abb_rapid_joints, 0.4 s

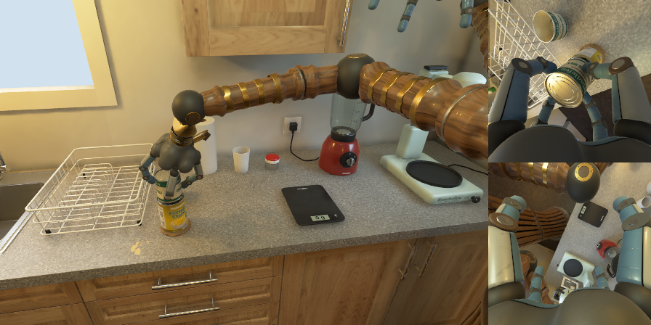R joints 74 108 -32 123 148 -98 143, 344 -208 629, 3 38 -92, 40 -85 -34, 195, tips 0 -110 179, 109 0 179, 0 109 179, -109 0 179. L joints -46 91 98 98 -68 -67 -13, 834 242 178, 44 0 -90, -64 -71 -31, 72, tips 0 46 178, 46 0 178, -1 -46 177, -45 0 178. Torso joints 416. Camera 230 686 639, 51 -71 -48, -81 -59 0
T_ROB_R: MoveAbsJ [73.7,107.7,-32.0,123.3,147.8,-98.4,143.4], vmax, fine, tool0;
T_ROB_R: g_MoveTo 195.4;
T_ROB_R: Set_thumb [0.0,-109.6,178.9];
T_ROB_R: Set_index [109.4,0.0,179.0];
T_ROB_R: Set_middle [0.0,109.4,179.0];
T_ROB_R: Set_ring [-109.5,0.0,179.0];
T_ROB_L: MoveAbsJ [-46.0,91.5,97.5,98.2,-68.1,-67.3,-13.1], vmax, fine, tool0;
T_ROB_L: g_MoveTo 72.3;
T_ROB_L: Set_thumb [0.0,45.6,177.7];
T_ROB_L: Set_index [46.3,0.3,177.6];
T_ROB_L: Set_middle [-0.7,-46.3,177.4];
T_ROB_L: Set_ring [-45.2,0.3,177.7];
Set_torso [416.1];

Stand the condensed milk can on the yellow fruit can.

T_ROB_R: MoveAbsJ [73.7,107.5,-32.2,123.6,147.7,-98.2,143.4], vmax, fine, tool0;
T_ROB_R: Set_ring [-109.4,0.0,179.0];
T_ROB_L: MoveAbsJ [-46.0,91.0,97.6,98.3,-67.4,-67.4,-13.2], vmax, fine, tool0;
T_ROB_L: g_MoveTo 57.8;
T_ROB_L: Set_thumb [0.0,22.2,168.1];
T_ROB_L: Set_index [11.8,-0.1,162.3];
T_ROB_L: Set_middle [1.7,-13.3,163.3];
T_ROB_L: Set_ring [-11.8,-0.2,162.2];
